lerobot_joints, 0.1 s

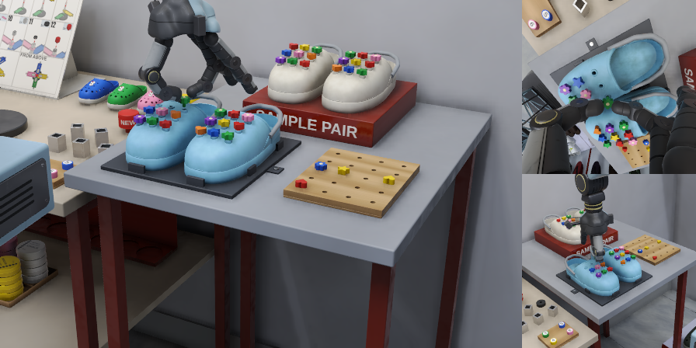R joints -8 35 -13 108 11 39 24, 695 -27 949, 0 -1 -100, 82 -57 1, 11, tips 0 -20 158, 30 115 165, 0 14 161, -30 116 164. Torso joints 531. Camera -504 -618 1386, 86 32 -40, 36 -93 1
{"j1.pos": -7.8, "j2.pos": 34.6, "j3.pos": -12.9, "j4.pos": 107.6, "j5.pos": 11.0, "j6.pos": 38.8, "j7.pos": 23.6, "grip.pos": 7, "thumb_x.pos": 0.0, "thumb_y.pos": -20.1, "thumb_z.pos": 158.3, "index_x.pos": 30.3, "index_y.pos": 115.3, "index_z.pos": 164.6, "middle_x.pos": 0.0, "middle_y.pos": 14.3, "middle_z.pos": 160.8, "ring_x.pos": -30.3, "ring_y.pos": 116.0, "ring_z.pos": 164.2, "t1.pos": 530.7}

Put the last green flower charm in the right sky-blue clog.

{"j1.pos": -7.8, "j2.pos": 35.0, "j3.pos": -12.8, "j4.pos": 107.7, "j5.pos": 11.1, "j6.pos": 38.2, "j7.pos": 23.6, "grip.pos": 0, "thumb_x.pos": 0.0, "thumb_y.pos": -16.9, "thumb_z.pos": 156.6, "index_x.pos": 30.3, "index_y.pos": 115.6, "index_z.pos": 164.3, "middle_x.pos": 0.0, "middle_y.pos": 9.6, "middle_z.pos": 158.6, "ring_x.pos": -30.3, "ring_y.pos": 116.0, "ring_z.pos": 164.1, "t1.pos": 530.7}
